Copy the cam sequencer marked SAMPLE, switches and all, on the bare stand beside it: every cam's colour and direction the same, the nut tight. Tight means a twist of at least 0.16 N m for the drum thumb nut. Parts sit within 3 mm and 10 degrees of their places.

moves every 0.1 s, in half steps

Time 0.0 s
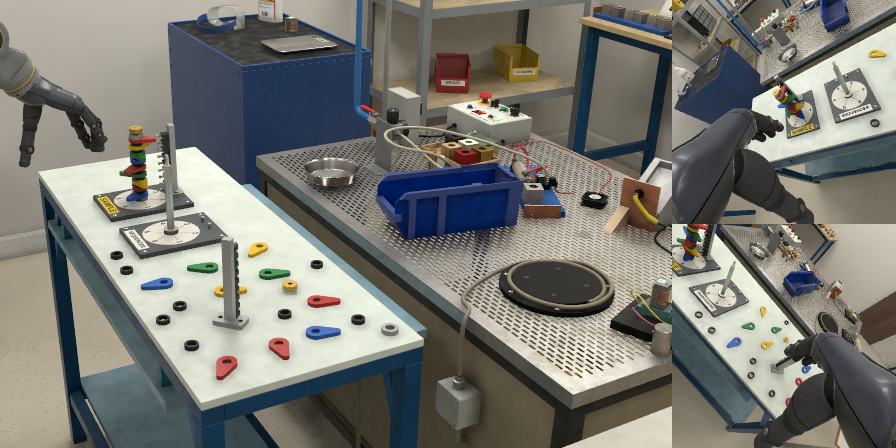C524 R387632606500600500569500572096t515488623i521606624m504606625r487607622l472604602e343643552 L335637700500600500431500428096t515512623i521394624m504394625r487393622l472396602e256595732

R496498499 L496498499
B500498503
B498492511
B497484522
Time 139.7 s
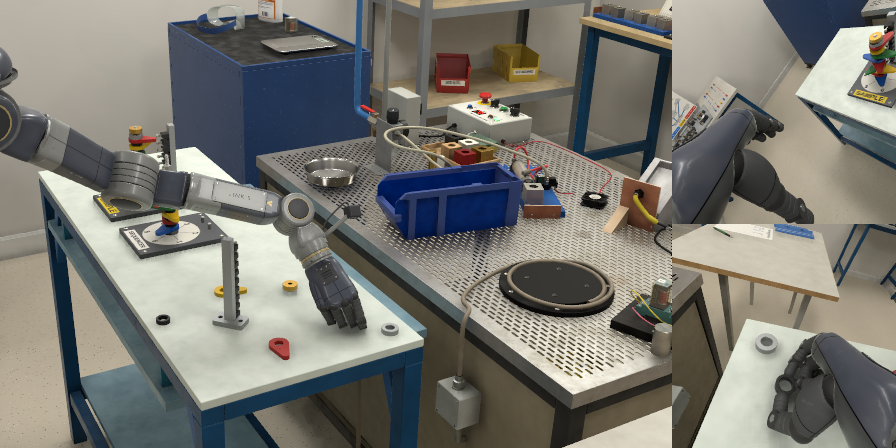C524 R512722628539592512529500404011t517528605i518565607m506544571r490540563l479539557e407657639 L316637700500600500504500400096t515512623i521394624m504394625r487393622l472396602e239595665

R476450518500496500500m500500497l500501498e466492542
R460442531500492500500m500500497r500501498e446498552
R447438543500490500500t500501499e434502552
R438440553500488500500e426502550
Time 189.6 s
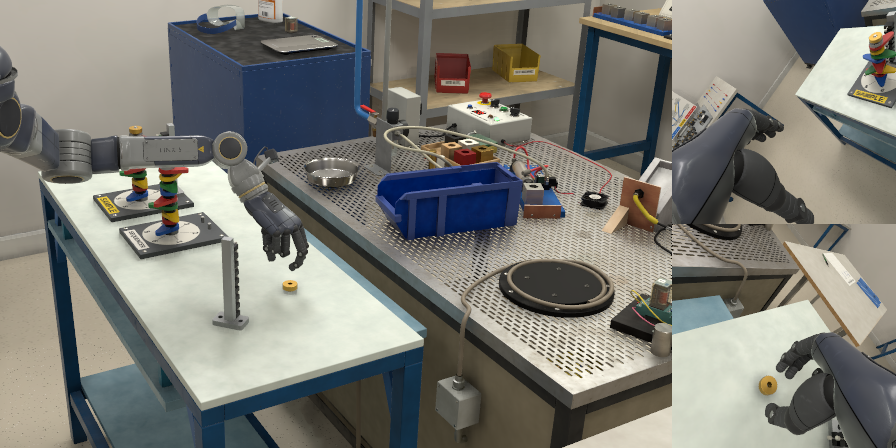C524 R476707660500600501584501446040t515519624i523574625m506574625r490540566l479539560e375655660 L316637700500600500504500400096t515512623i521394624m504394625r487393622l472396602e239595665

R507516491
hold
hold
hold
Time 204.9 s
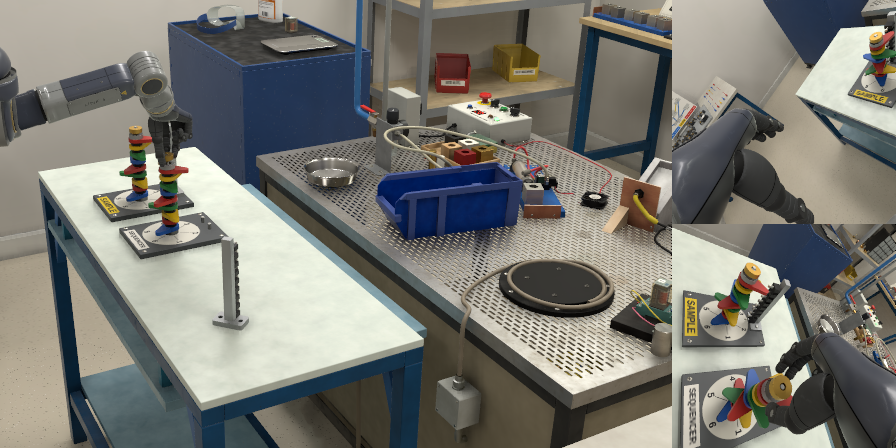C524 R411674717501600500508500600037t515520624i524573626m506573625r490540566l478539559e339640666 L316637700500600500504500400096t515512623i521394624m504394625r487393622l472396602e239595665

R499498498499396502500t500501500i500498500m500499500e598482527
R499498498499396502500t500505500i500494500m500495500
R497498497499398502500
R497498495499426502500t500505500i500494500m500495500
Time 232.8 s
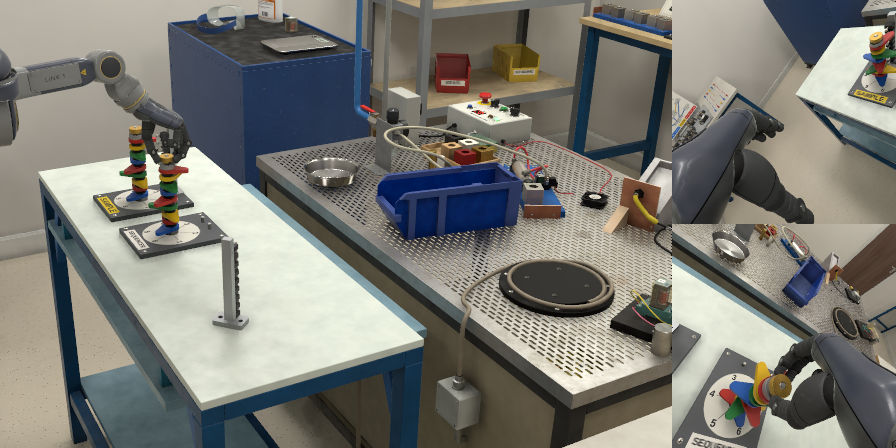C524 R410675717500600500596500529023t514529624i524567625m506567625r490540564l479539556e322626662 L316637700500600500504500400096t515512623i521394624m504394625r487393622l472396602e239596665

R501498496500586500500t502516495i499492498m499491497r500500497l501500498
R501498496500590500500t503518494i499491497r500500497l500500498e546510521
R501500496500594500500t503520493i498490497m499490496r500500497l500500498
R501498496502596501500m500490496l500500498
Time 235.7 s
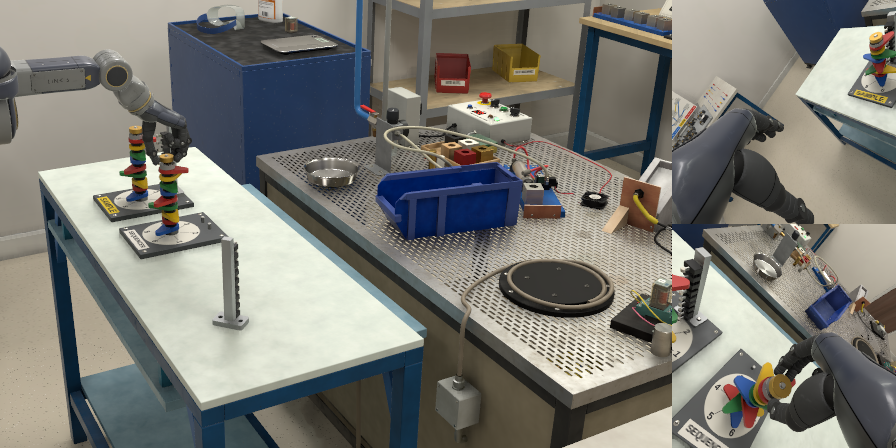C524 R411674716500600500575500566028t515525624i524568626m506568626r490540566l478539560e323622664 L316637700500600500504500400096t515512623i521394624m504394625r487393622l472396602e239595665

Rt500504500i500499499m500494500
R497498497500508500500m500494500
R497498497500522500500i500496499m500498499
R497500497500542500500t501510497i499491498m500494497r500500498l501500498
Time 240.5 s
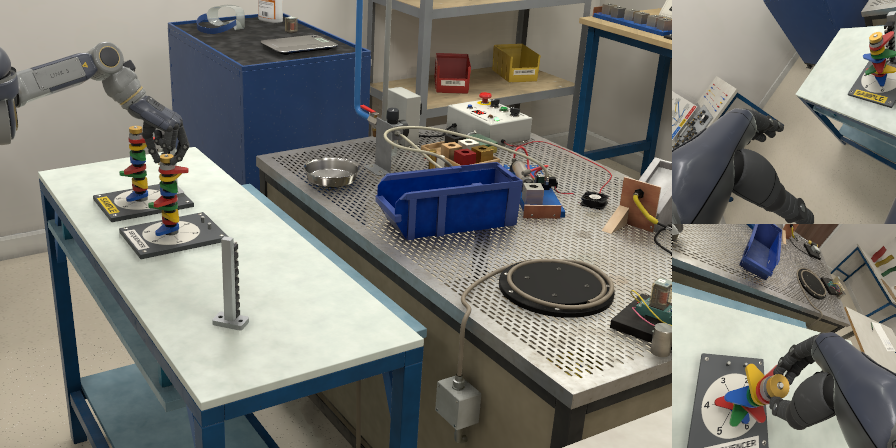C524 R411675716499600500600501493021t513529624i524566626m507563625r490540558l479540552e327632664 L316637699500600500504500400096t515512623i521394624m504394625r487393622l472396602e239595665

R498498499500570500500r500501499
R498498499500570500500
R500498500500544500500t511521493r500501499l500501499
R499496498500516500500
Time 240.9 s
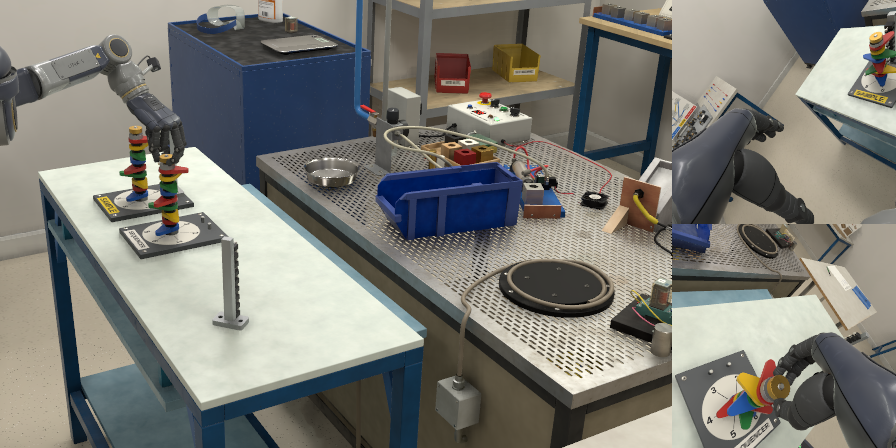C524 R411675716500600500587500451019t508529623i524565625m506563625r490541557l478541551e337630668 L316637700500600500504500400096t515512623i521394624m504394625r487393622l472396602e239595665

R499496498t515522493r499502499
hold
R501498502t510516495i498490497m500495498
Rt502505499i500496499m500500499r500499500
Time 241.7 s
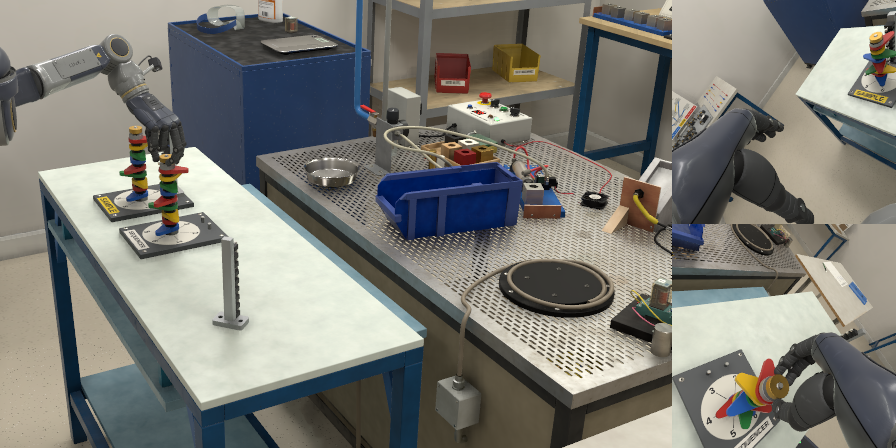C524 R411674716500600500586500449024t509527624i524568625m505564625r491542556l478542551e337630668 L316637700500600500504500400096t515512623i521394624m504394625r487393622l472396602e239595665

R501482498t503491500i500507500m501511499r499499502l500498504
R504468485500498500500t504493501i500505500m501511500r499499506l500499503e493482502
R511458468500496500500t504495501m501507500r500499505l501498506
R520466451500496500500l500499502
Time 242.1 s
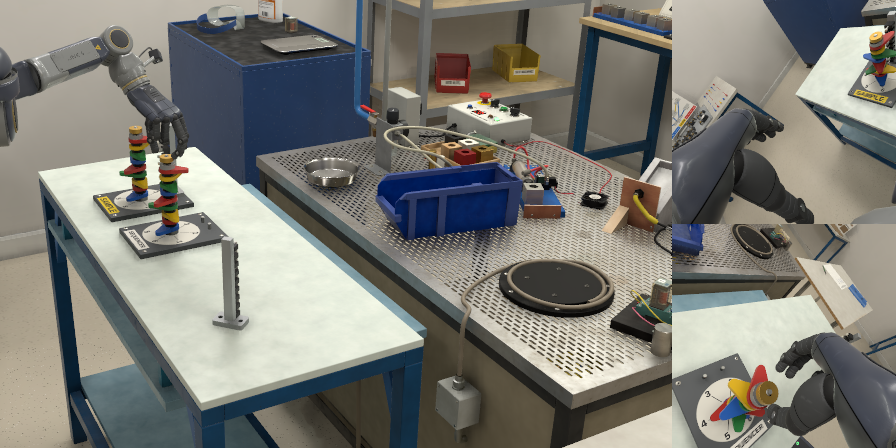C524 R412669714500600500587500451041t513519624i524574625m506575625r490541560l478540554e335627668 L316637700500600500504500400096t515512623i521394624m504394625r487393622l472396602e239595665

R528484435500496500500t502500500m500499500r500501504l500500502
R534494420500494500500l500500502e480510490
R539496411500494500500e482508491
R539496409500496500500r500500502e489510493
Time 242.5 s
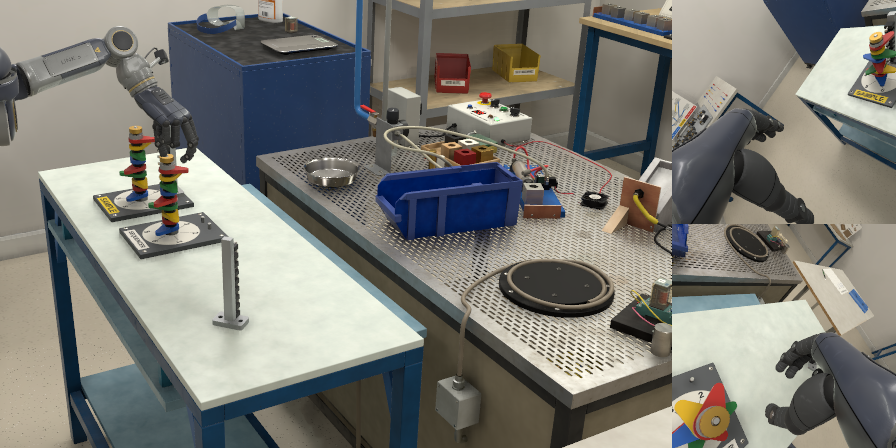C524 R419666698499600500589501454040t515519624i524574625m506574625r490542564l478540557e331629666 L316637700500600500504500400096t515512623i521394624m504394625r487393622l472396602e239595665

R540496407498496499500t500503500i500497500m500497500r500499502l501499502e497508497
R540496407t501506499r500499501e502502501
R539496409501498498500t500503500r500499501e508502502
R539498409501496498500t500507499i499496499m500497499r500500499e511498505
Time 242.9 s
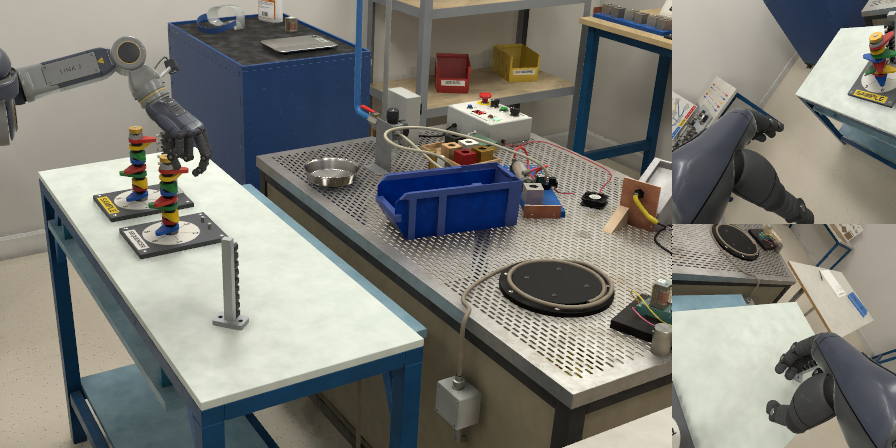C524 R428666678500600500590501456033t515523624i524572625m506572625r490541566l479539559e331629666 L316637700500600500504500400096t515512623i521394624m504394625r487393622l472396602e239595665

R540500407t500499500i499500500m500500501r500499500
R540500407500496500500i500501500
R542500408m500501501r500500501
R542502408498496499500e541490516
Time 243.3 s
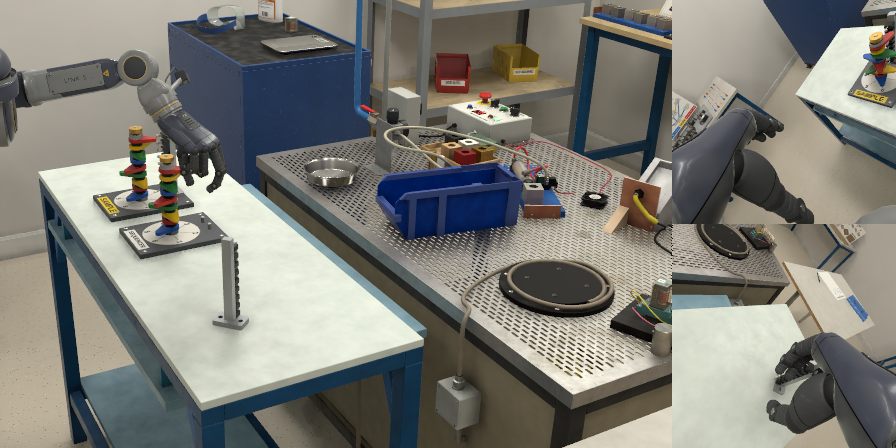C524 R438666658500600500591501459034t515523624i524571625m506572626r490540566l479539559e337628669 L316637700500600500504500400096t515512623i521394624m504394625r487393622l472396602e239595665

R539502409498496499500e550486516
R539504409500496500500e558488516
R538508409500496500500e569492513
R535510416501496498500e566494510
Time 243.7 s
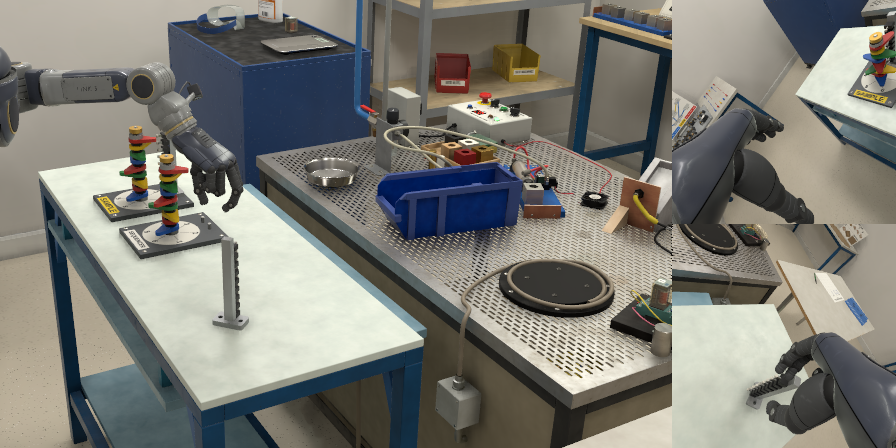C524 R447667639499600500592501462034t515522624i524572625m506572626r490540566l479539559e350625672 L316637700500600500504500400096t515512623i521394624m504394625r487393622l472396602e239595665

R531514426501494498500e561498506
R521518446e548504501
R512520464498498499500
R505512483
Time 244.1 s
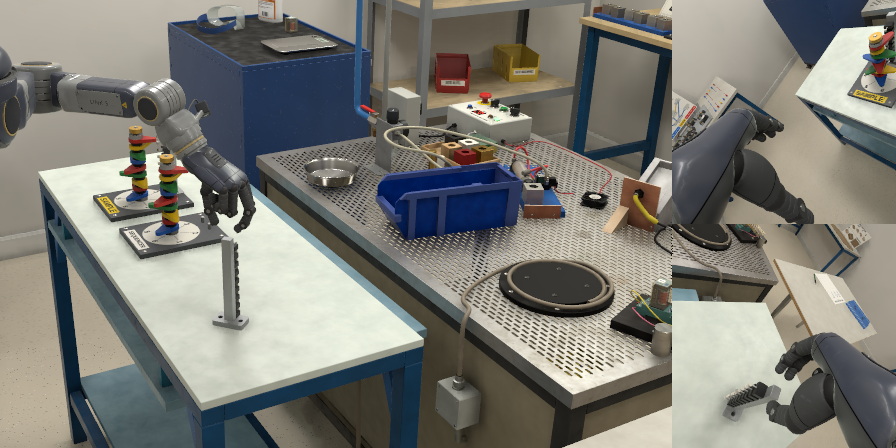C524 R452671627500600500594500465034t515522624i524572625m506572626r490540566l479539559e361625673 L316637699500600500504500400096t515512623i521394624m504394625r487393622l472396602e239595665

hold
hold
hold
hold
hold
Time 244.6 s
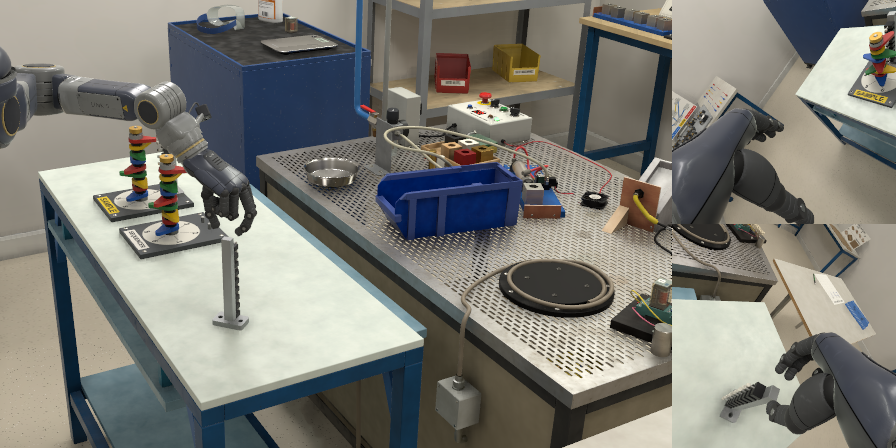C524 R453672626500600500594500465034t515522624i524572625m506572626r490540566l479539559e362626673 L316637700500600500504500400096t515512623i521394624m504394625r487393622l472396602e239595665

R498500499
hold
hold
hold
R501522498
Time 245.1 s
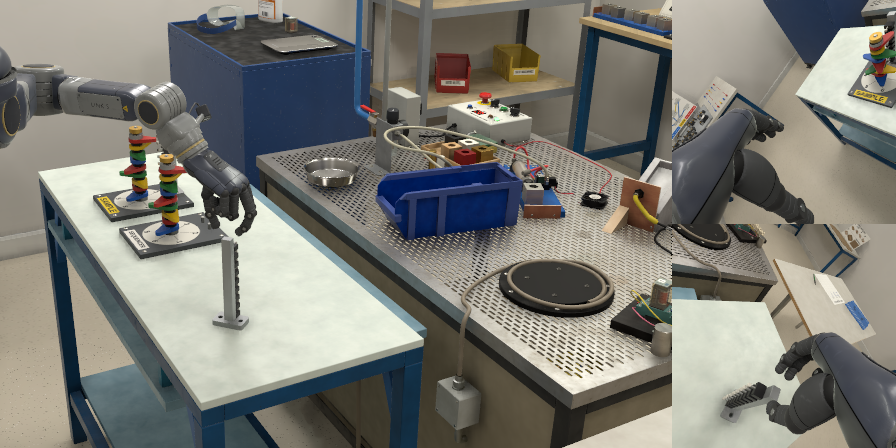C524 R453672626500600499594500465034t515522624i524572625m506572626r490540566l479539559e361626673 L316637700500600500504500400096t515512623i521394624m504394625r487393622l472396602e239595665

R501542498
R501544498
R498534499
R498522499e494510498
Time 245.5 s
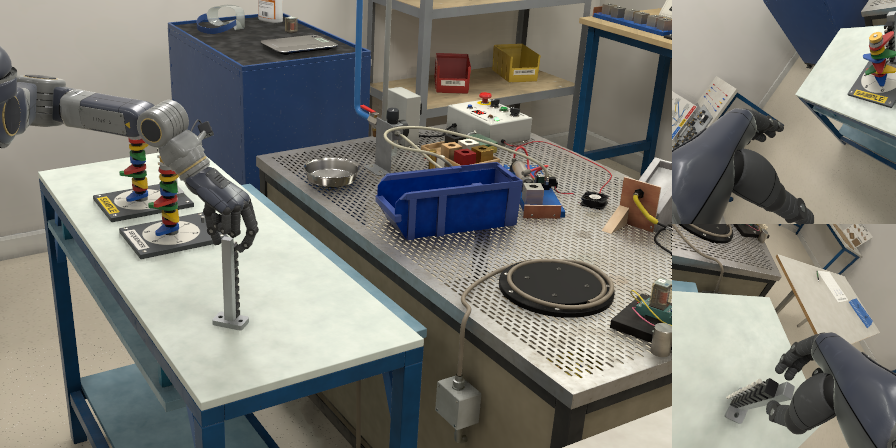C524 R453681627500600499594500465034t515522624i524572625m506572626r490540566l479539559e361631672 L316637700500600500504500400096t515512623i521394624m504394625r487393622l472396602e239595665

R499512498t500503500i500496500m500495499e500498500
R499506498t500504500i500495500m500494499
Ri500495500m500494500
Rt500503500i500495500m500495500
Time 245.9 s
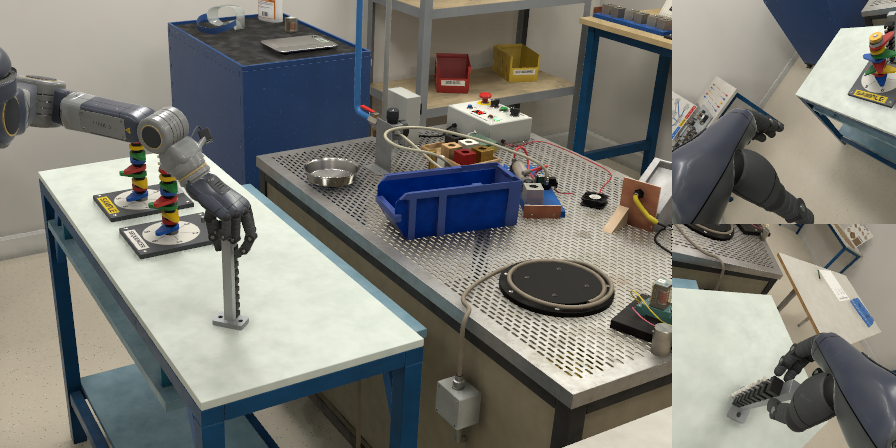C524 R453683627500600500594500465026t515526624i524567625m506566625r490540566l479539559e361631672 L316637700500600500504500400096t515512623i521394624m504394625r487393622l472396602e239595665

Rt500503500i500495500m500495500
Ri500495500m500495500
Rt500503500i500495500m500495500
Rt500503500i500495500m500495500
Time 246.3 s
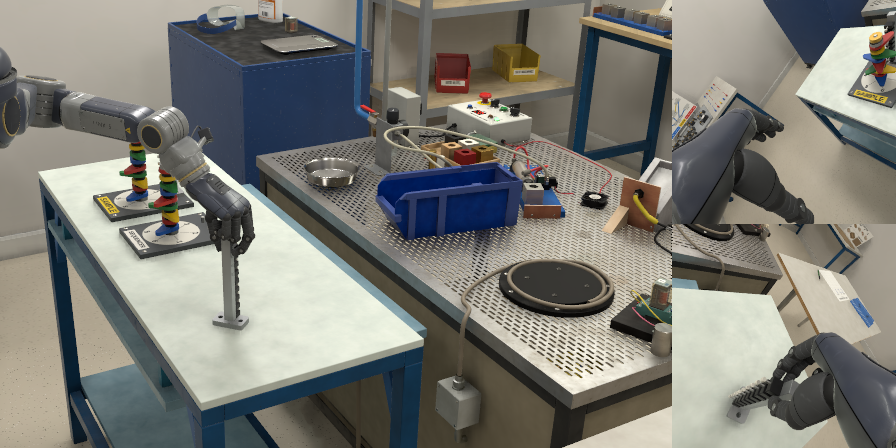C524 R453683627500600499594500465018t515528624i524562626m506561626r490540566l479539559e361631672 L316637700500600500504500400096t515512623i521394624m504394625r487393622l472396602e239595665

Rt500499500i500495500m500500499
R497496497t500506499i499497499m500497499r500500499
R496488499t501517495i498494497m499493496r500500497l500501498
R497478503502496501500t502527491i498490496m499488495l500500497
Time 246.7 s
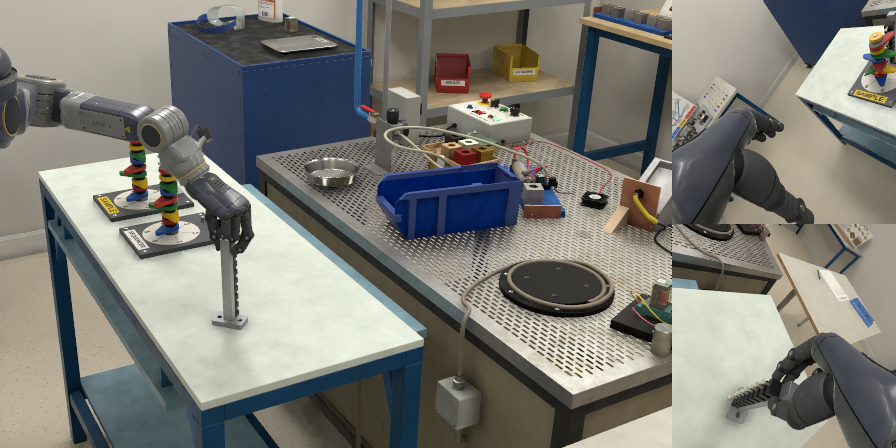C524 R453682627500600499594500465016t515529624i523560625m506559625r490540565l479539559e361631672 L316637700500600500504500400096t515512623i521394624m504394625r487393622l472396602e239595665

R496470514502488501500t503526490i498488495m499488494r500500497l501500497
R494464523500480500500t502526490i498486495m500487494r500500497l501500497
R492468529501472498500t502525491r500500497
R493474531501466498500r500500497l500500498
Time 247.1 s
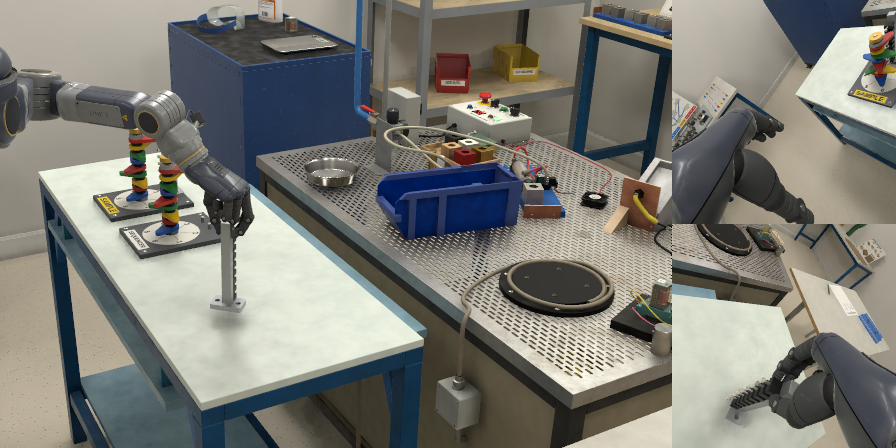C524 R452676632500600500598500479014t515531624i523560625m507559625r490540562l479539555e359628672 L316637700500600500504500400096t515512623i521394624m504394625r487393622l472396602e239595665

R492480537500464500500r500500497l500500498
R491480541500464500500
R490482543500464500500i498487495m498487494r500501497l500501498e491486502
R491484547502462501500
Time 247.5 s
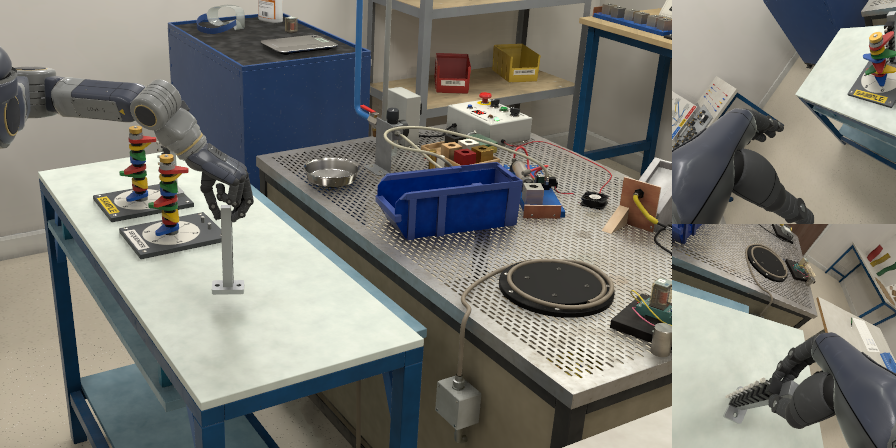C524 R451672641500600499600500506014t515530624i524559625m507559625r491540559l479540553e357626673 L316637700500600500504500400096t515512623i521394624m504394625r487393622l472396602e239595665

R490486553502462501500
R489488555500464500500r499501499l500501499
R488490557500464500500
R488490559502464501500e491488502
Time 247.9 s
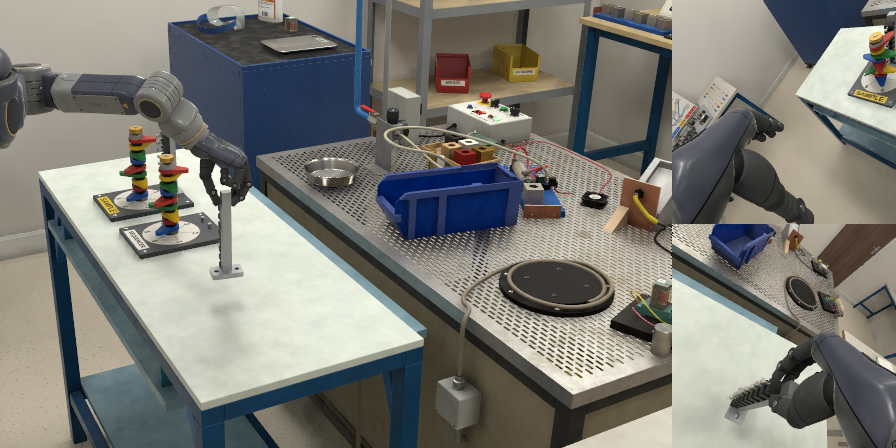C524 R449670653500600499594500534014t515530624i524559625m507559625r490541557l478541552e356626673 L316637700500600500504500400096t515512623i521394624m504394625r487393622l472396602e239595665

R487490563502464501500t503526490r500501499l500501499
R487492563500464500500
R484494564500464500500
R484494566502464501500e496492501
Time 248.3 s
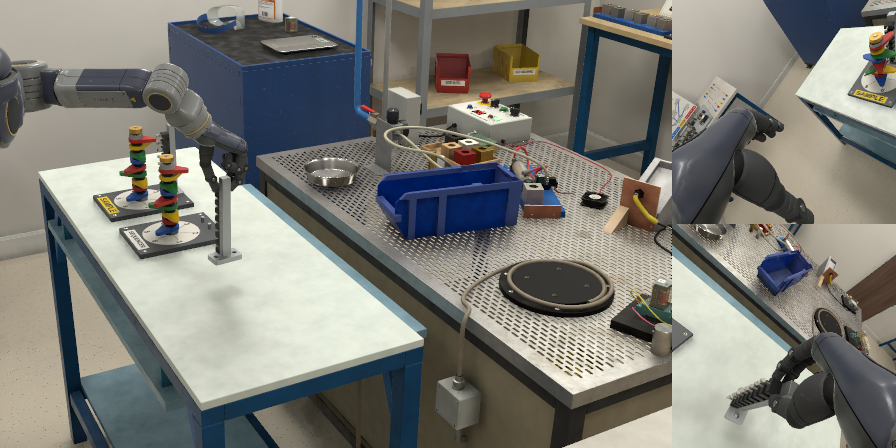C524 R446669668500600499581501558014t516530624i524559625m507559625r490542556l478542551e354624673 L316637700500600500504500400096t515512623i521394624m504394625r487393622l472396602e239595665

R486494567502464501500e498492501
R486496567502464501500e502496501
R486496567500464500500e504494501
R484496566500464500500
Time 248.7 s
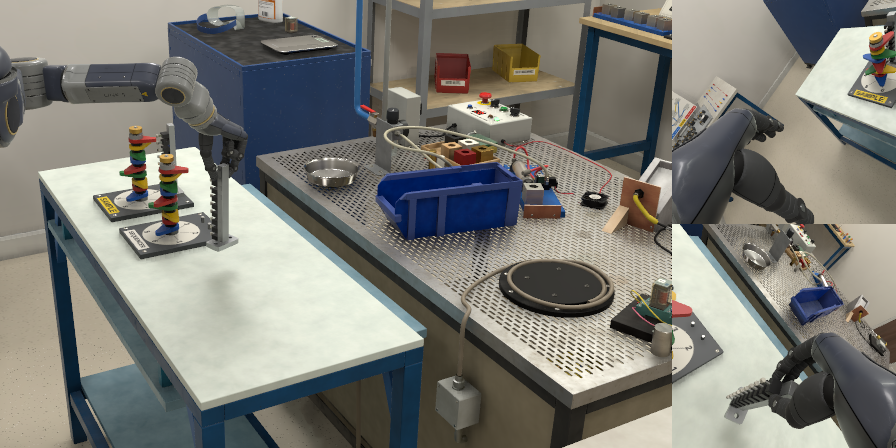C524 R443669683500600499562501578014t516530624i524559625m507559625r490542556l478542551e355623673 L316637700500600500504500400096t515512623i521394624m504394625r487393622l472396602e239595665

R484496564502464501500
R484498564502464501500
R483500562502464499500
R484500560502464499500e512492501
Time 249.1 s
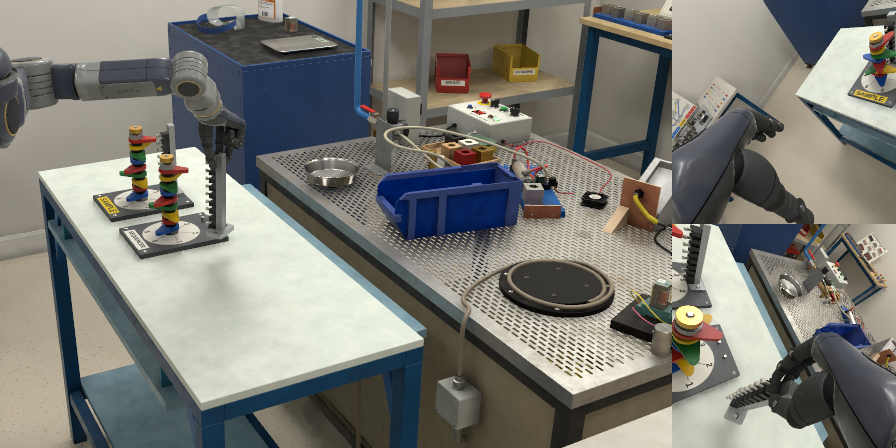C524 R440669698500600500538500592014t516530624i524559625m507559625r490542556l478542551e357623673 L316637700500600500504500400096t515512623i521394624m504394625r487393622l472396602e239595665

R484500558500464500500
R483500555500464500500
R482502551502464501500
R483502547502464501500
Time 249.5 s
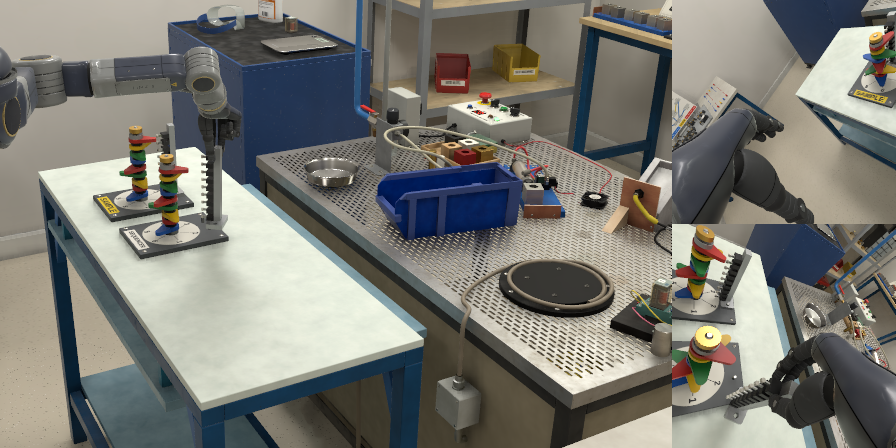C524 R437670711500600499512501599014t516530624i524559625m507559625r490542556l478542551e362622673 L316637700500600500504500400096t515512623i521394624m504394625r487393622l472396602e239595665

R482502545500464500500
R483502541500464500500
R482502535502464501500e528492497
R483502531502466499500
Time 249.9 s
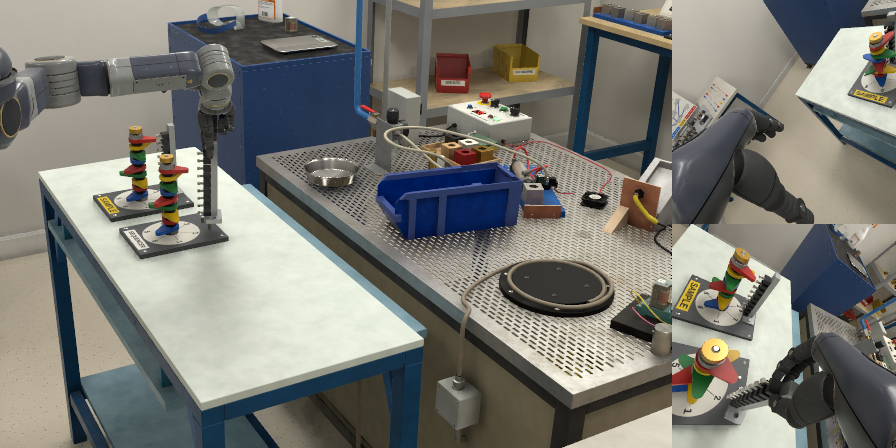C524 R433671720500600499484501599014t516530624i524559625m507559625r490542556l478542551e369622673 L316637700500600500504500400096t515512623i521394624m504394625r487393622l472396602e239595665

R483502524502468501500
R485502519502470501500
R486504513502474501500
R487504509500480500500
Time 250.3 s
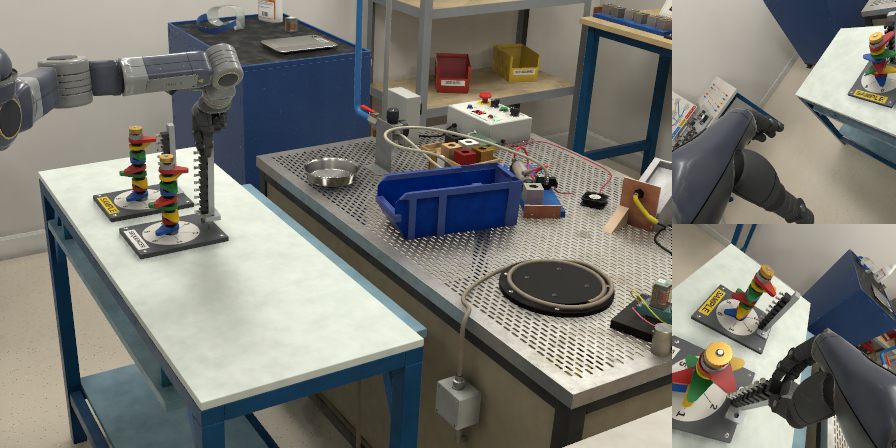C524 R430673725500600500462500592014t516530624i524559625m507559625r490542556l478542551e374622672 L316637700500600500504500400096t515512623i521394624m504394625r487393622l472396602e239595665

R487504503500484500500
R485502500500488500500
R486502498500492500500
R489502495
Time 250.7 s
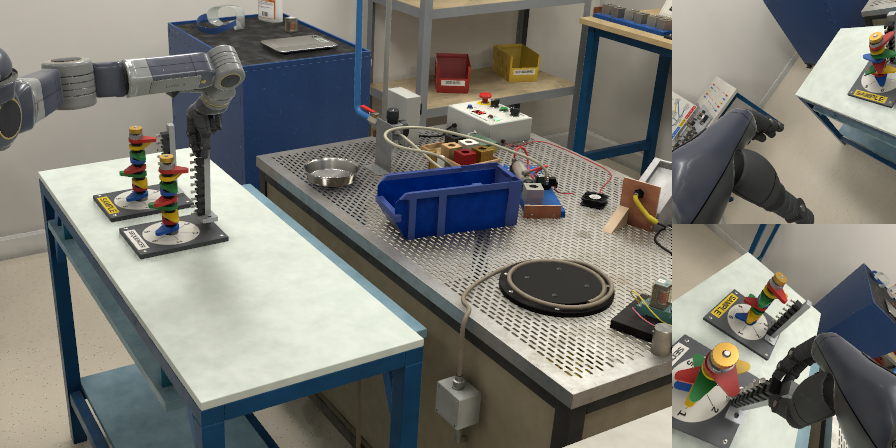C524 R428674726500600499453500588014t516530624i524559625m507559625r490542556l478542551e375623672 L316637700500600500504500400096t515512623i521394624m504394625r487393622l472396602e239595665

hold
R497498497
hold
hold
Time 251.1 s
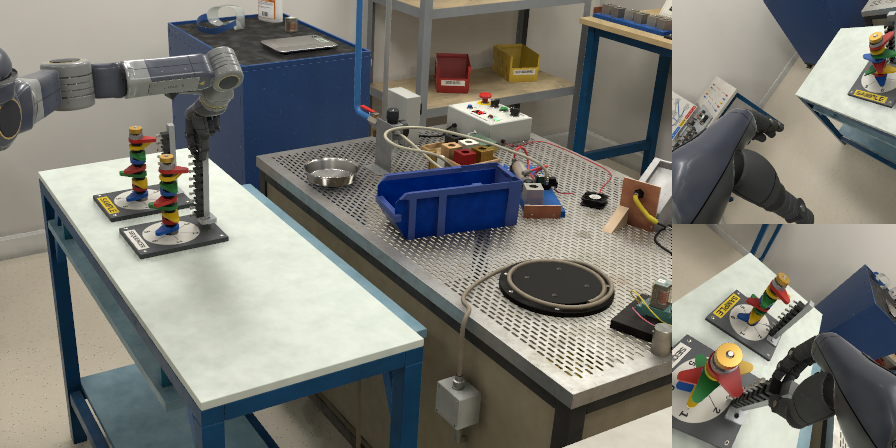C524 R427675726500600500453500588014t516530624i524559625m507559625r490542556l478542551e375623672 L316637700500600500504500400096t515512623i521394624m504394625r487393622l472396602e239595665

hold
hold
hold
R497494497
hold
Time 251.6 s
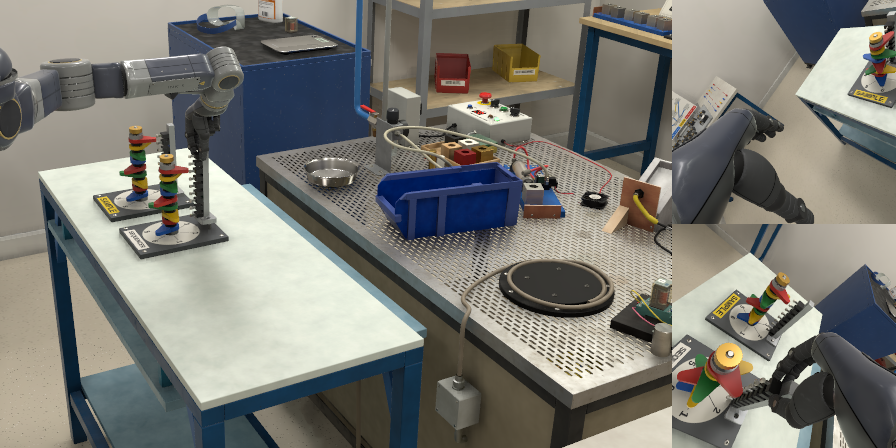C524 R427675726500600500453500588014t516530624i524559625m507559625r490542556l478542551e375623672 L316637700500600500504500400096t515512623i521394624m504394625r487393622l472396602e239595665

hold
hold
R498496499
R499496502
R499498504501502498500
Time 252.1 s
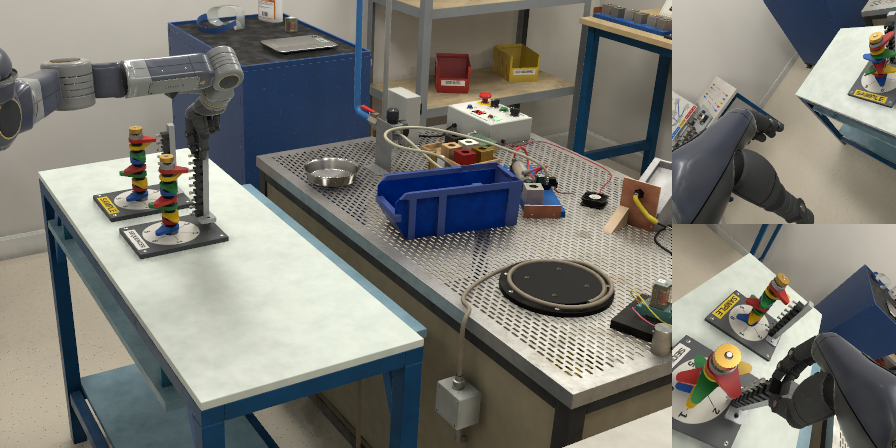C524 R428675726500600499453500588014t516530624i524559625m507559625r490542556l478542551e375623672 L316637700500600500504500400096t515512623i521394624m504394625r487393622l472396602e239595665

R499500504501504498500
R498500501
hold
hold
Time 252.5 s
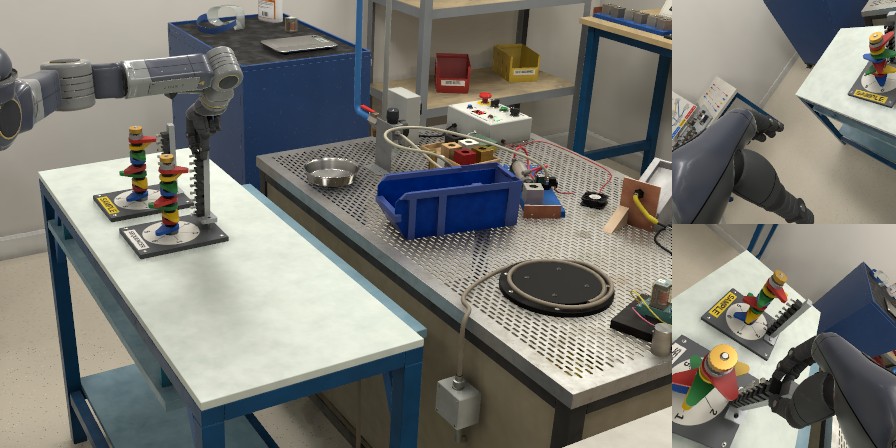C524 R428675727500600500455501589014t516530624i524559625m507559625r490542556l478542551e375623672 L316637700500600500504500400096t515512623i521394624m504394625r487393622l472396602e239595665

hold
R499498498502498501500
R499500498
R499502498500500500500
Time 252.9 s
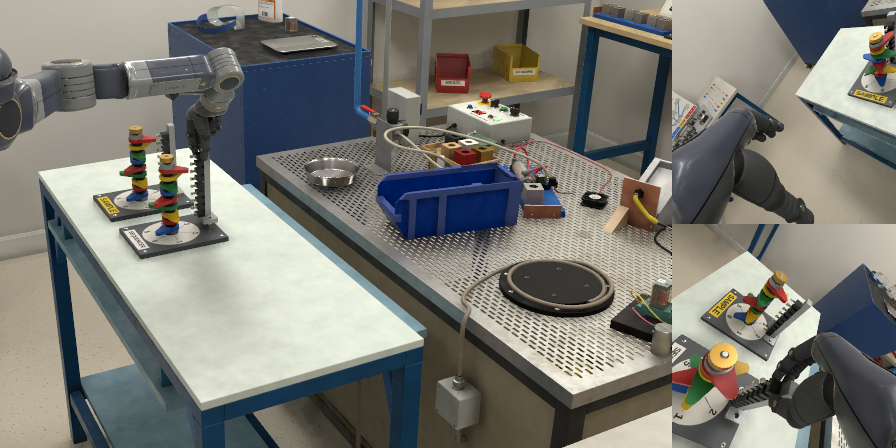C524 R428676727500600500454500589014t516530624i524559625m507559625r490542556l478542551e376623672 L316637700500600500504500400096t515512623i521394624m504394625r487393622l472396602e239595665

R497502497
R497502497
R497502497
R497502497i498488495m498486493r500501500
